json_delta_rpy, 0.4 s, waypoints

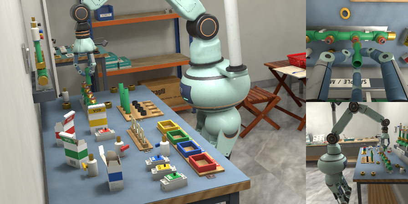R 547 46 186, 0 0 -100, 49 87 0, 14, tips 0 -15 146, 13 8 146, -14 8 146. Base. Camera 714 1767 574, -24 -92 -30, -96 27 -8

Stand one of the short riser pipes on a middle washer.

{"arm": {"position": {"x": 4.5, "y": -3.9, "z": -5.0}, "rotation": {"roll": -0.2, "pitch": -0.4, "yaw": 0.4}, "grip": 0.00, "thumb": {"thumb_x": 0.0, "thumb_y": 12.2, "thumb_z": -6.0}, "index": {"index_x": -14.3, "index_y": -8.5, "index_z": -8.3}, "middle": {"middle_x": 15.3, "middle_y": -9.4, "middle_z": -8.5}}}
